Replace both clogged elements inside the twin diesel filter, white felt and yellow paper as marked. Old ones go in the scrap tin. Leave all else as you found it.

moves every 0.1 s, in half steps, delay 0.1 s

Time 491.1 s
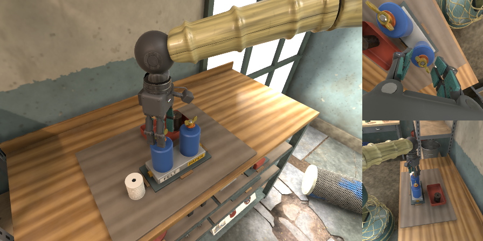C541 R486598351500600499459499409056e609513346

R503500501500618500500e431452423
R503500501500618500500
R504500502499618498500e424458415
R503500501499616498500
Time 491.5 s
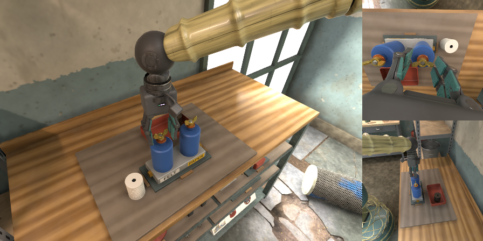C541 R486598351499600500403499475056e604501331

R503500501500600500500e424472422
R503500501500578500460
R504502502500528500460
R502502503500474500460
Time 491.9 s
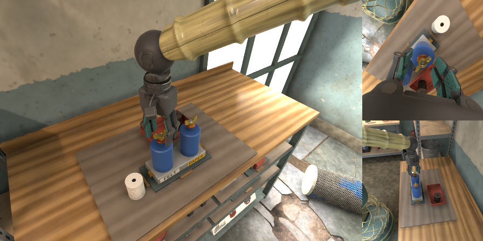C541 R486598351500600500412500547051e597494317

R504502502500428500480e485532546
R504504502501398502500
R504504502499382503500e496552572
R504504502498380501493e492560572
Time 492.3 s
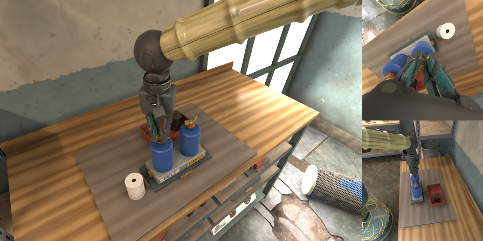C541 R486598351500600500400500506016e601498325

R504504502500380500500
R504506502498378501500e481562562
R504506502498378501500e479566563
R504506502498380501500
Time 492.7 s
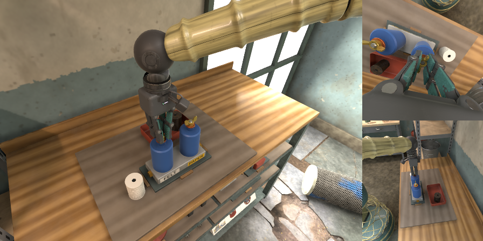C541 R486598351500600501433500426016e608509341

R503506501499382503500e469562549
R503506501499384503500
R503506501498384501500e462560541
R503506501498386501500
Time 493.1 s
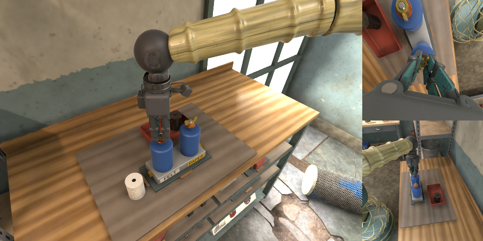C541 R486597351499600500514501401016e611521353

R503506501498396501500e458552527
R503508501498414501540
R503508501500458500500
R503506501500514500500e454498490
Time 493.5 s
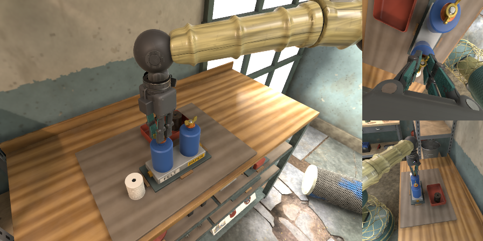C541 R486597352500600500578500437016e612531361

R503500501500560500500
R503500501500592500500e451458461
R503500501500608500500
R503500501500612500500e448446447
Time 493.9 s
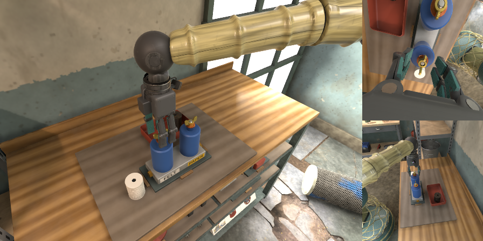C541 R486598351500600500550500414056e612527358

R504500502500614500500
R504500502499612498500e442450441
R503500501499614498500
R503500501500616500500e437448433
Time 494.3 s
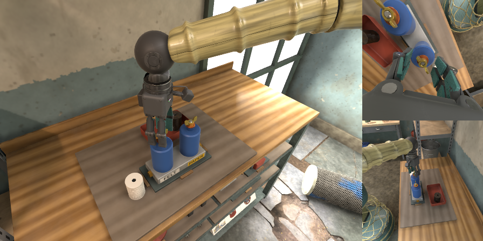C541 R486598351500600500468500405056e610515348

R503500501500616500500
R504500502500618500500e431452423
R504500502499618498500
R503500501499618498500e423460413
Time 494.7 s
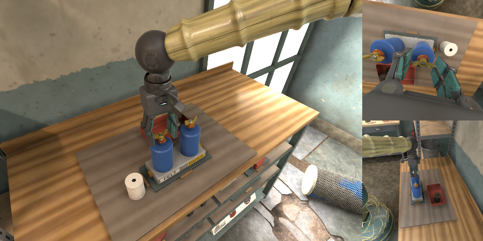C541 R486598351499600500407499464056e605503334

R503500501502610499500
R503500501502590499500e426476426
R503500501500556500460
R504502502500502500460
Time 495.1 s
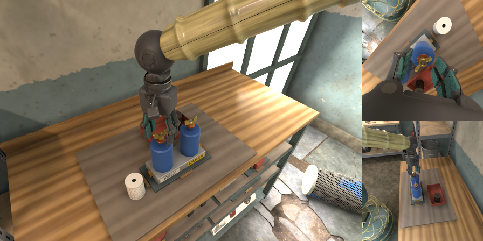C541 R486598351500600500409500542056e598494319

R503502505500450500460
R502502503500412500477e489540556
R504504502500390500500
R504504502498382501500e493554571
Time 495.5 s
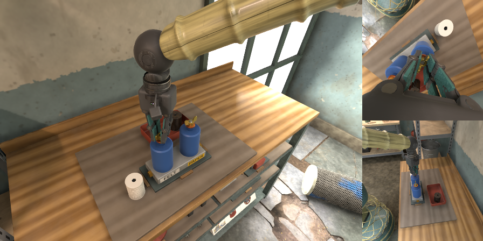C541 R486598351500600501401500516016e601497324

R504504502498380501493
R504504502498380501500e485560565
R504504502498380501500
R504504502498382501500e475564556
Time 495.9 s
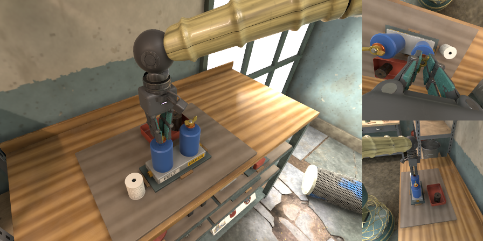C541 R486597351500600501425500434016e607508340

R504504502498382501500
R504504502498384501500e469562546
R504504502498386501500
R504504502498386501500e461558537
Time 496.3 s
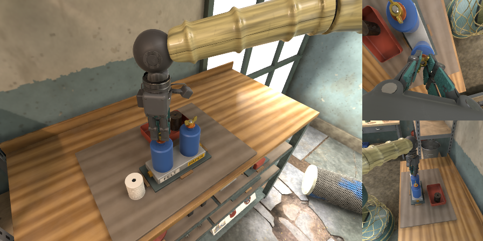C541 R486597351500600501502501400015e611520352

R504504502498386501500
R504504502498386501500e456554528
R503504501498386501500
R504504502498390501500e453552523
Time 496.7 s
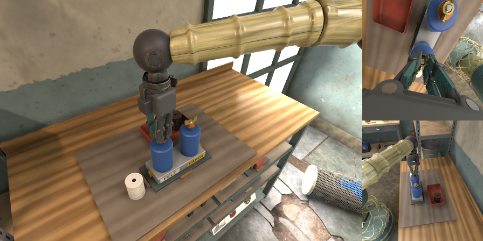C541 R486597351500600501576501436015e612531361

R501504502498392501500
R501504502498406501500e452540512
R501504502498424501500
R503502501498452501500
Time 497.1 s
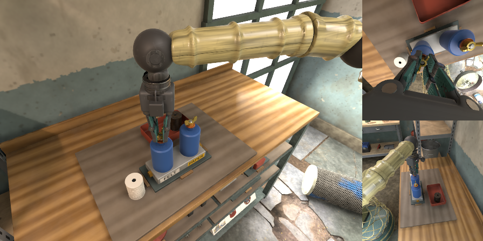C541 R486597352500600500600500508015e612542367

hold
R501500502
hold
hold
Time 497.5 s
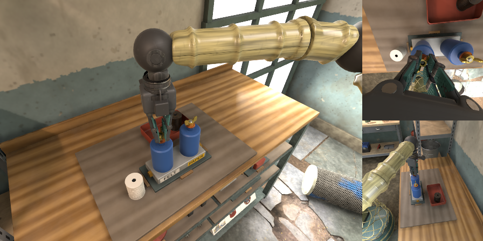C541 R486597352500600500596500529015e612544368

R503492501
R503484501
R503476501e454490485
R503472501e454488485
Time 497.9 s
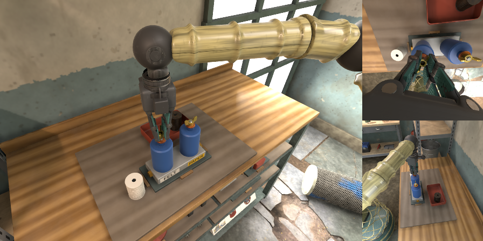C541 R486595352500600500596500529015e612543367

R509474495500510500500e458480481
R516478484500524500500e463472478
R526490469500542500500e472466477
R535506456500558500500e480460475
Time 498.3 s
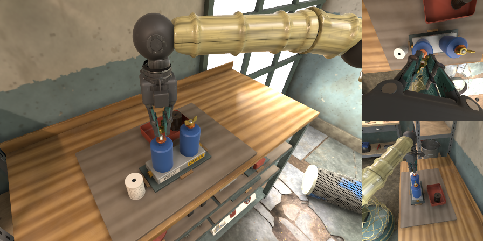C541 R488589350499600500598501520015e613540366

R542530445499574498500e485458471
R548550439499586498500e484458470
R546578440499584498500e476466475
R542608445499574498500e462480483
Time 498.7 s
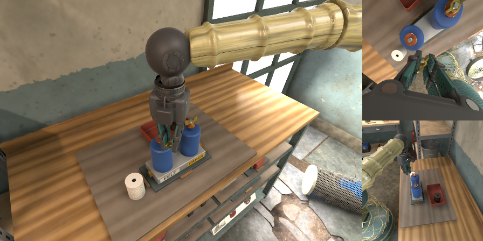C541 R495595338499600500595501468015e620532362

R534628459499558498500e448498494
R523634472500540500500e436514501
R512626486500522500500e427526506
R507610496e426532509
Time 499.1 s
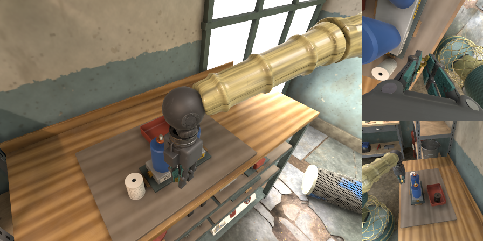C541 R502621329500600500572500430015e620531362

R504580500e434526507
R503544501
R503520501
R501510502501500502526
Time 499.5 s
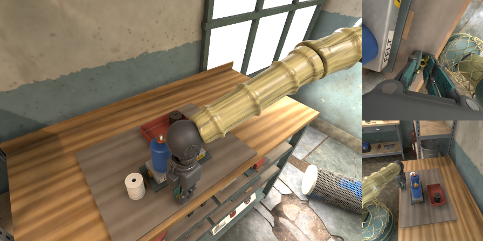C541 R503638328500600500569500428015e615537365

hold
hold
R503502501
hold
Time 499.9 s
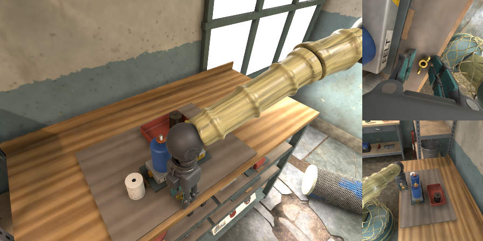C541 R502640328499600500569501428042e614537365

hold
R503496501
R503474501
R502446503e474480483
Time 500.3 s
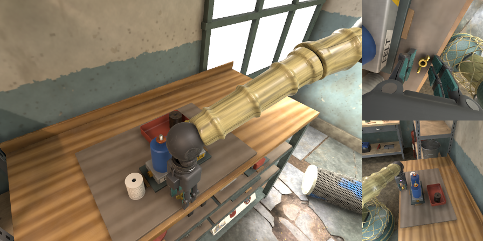C541 R503639328499600500569501428042e614537365

R502418503e481472479
R504400502e484462472
R501384502e483454468
R499380503e478454467
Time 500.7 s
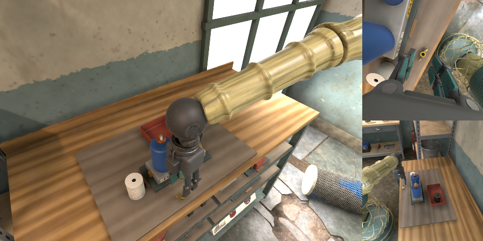C541 R503619328499600501569501428042e620531362

R493384516499502498500e470458469
R485394530497504499540e459466471
R468412552497508499540e439478476
R452432572500512500540e421488480
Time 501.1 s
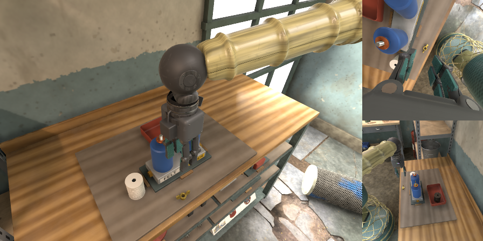C541 R500595332499600500568500427045e624524357

R446464581502514499537e408498487
R446496578502514499500e403510493
R460536561500510500500
R475562540501506502500
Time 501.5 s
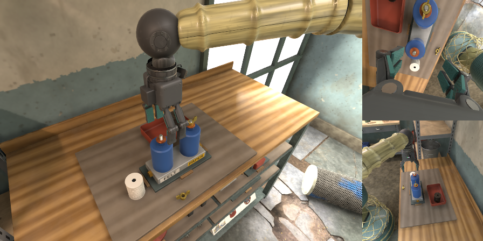C541 R489588348500600500560500420090e616524356

R489550521
R498522508
R503508501
R503506501500502500500
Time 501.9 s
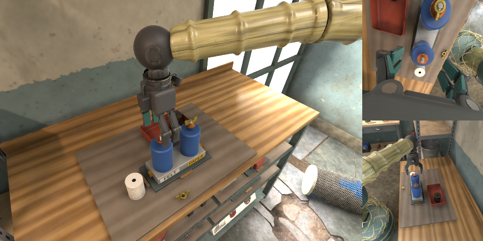C541 R486596351499600500559500419090e612527358

hold
R501502502500500500500
hold
hold
R503532501e450512497
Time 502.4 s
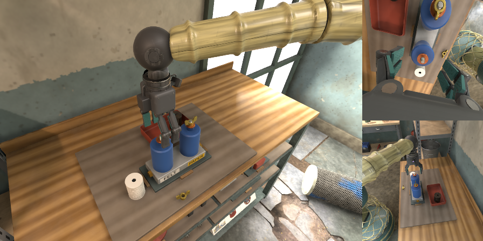C541 R486596351500600500559500419090e612527358

R502562499e445522505
R500580500e443526506
R503576501e445526505
R504550500
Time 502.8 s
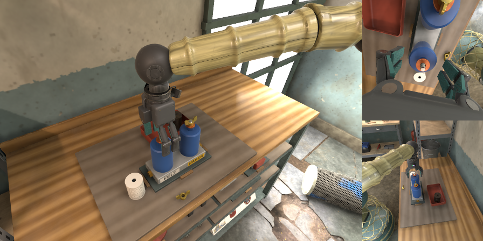C541 R486607351500600500559500419090e611531361

R503522501
hold
R503502501
R504502502500500500471
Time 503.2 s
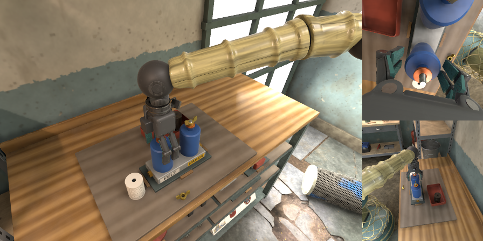C541 R486613351500600500559500419090e610534362

hold
hold
hold
hold
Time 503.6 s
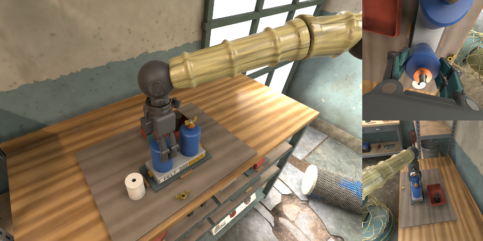C541 R486613351500600500559500419067e610534362

hold
R503502501500500500493
R503502501500500500504
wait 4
R501490502
R501476502
R503456501
R503438501e463480480
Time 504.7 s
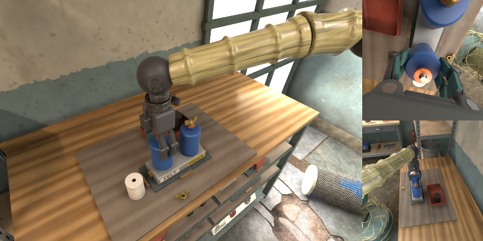C541 R486610351500600500559500419067e610533361

R503422501e463476478
R502412503e462470471
R504406502e459466466
R503406501e456466465
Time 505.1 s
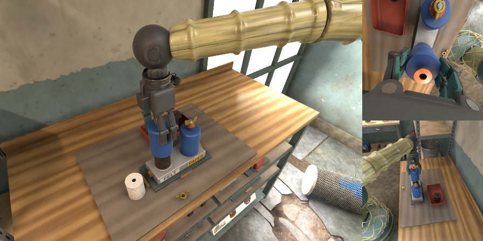C541 R486593351500600500559500419067e612527358

R503414501e453470468
R501428502
R492446502
R480466502
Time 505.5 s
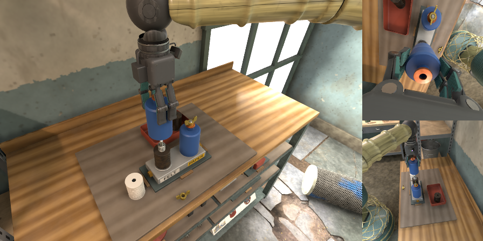C541 R486575351500600500559500419067e613521354

R464492503
R447512506
R429538505e377528485
R413560503e363542484
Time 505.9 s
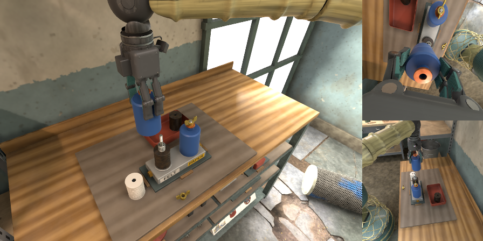C541 R476574352500600500559500419067e605520351

R407584504e356550481
R409598503e359558479
R420606503e373564482
R439610503e389564485
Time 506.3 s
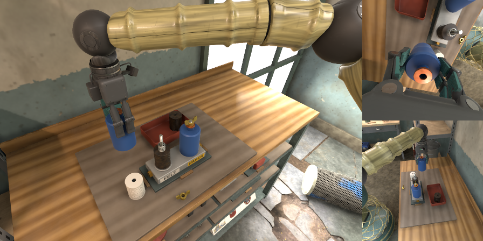C541 R456592353501600499559499419067e584530351

R459606501e408560487
R477598500e427556490
R491584501e439548492
R500566500e451538492
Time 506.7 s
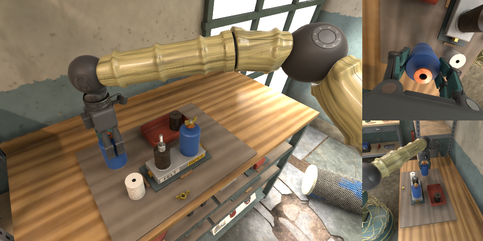C541 R447614353500600500559500419067e573541353

R503546501
R504526502
R503512501
R504508500500500500520
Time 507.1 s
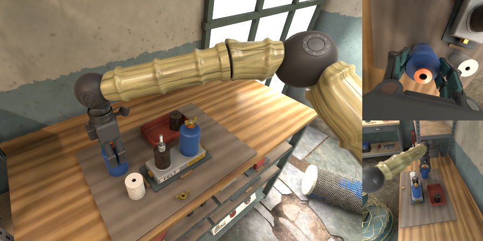C541 R447623353500600500559500419067e572546355

hold
hold
R503504501
hold
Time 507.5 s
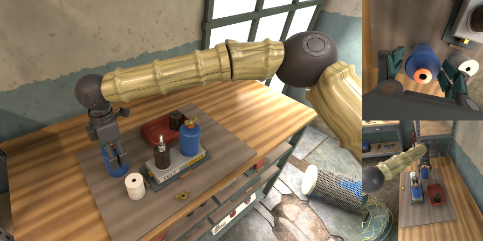C541 R447623353500600500559500419087e572546355

hold
hold
R503472501
R504440502
R503408501e465476465
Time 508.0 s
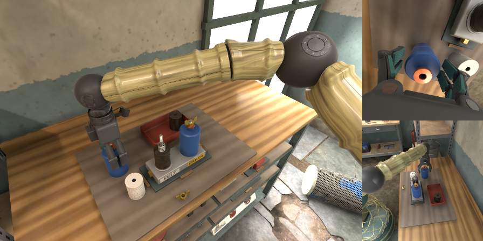C541 R447622353500600500559500419087e572545354

R504394502e466474462
R515408502e473474467
R531432500500500500460e486478476
R556456500500500500460e506478487
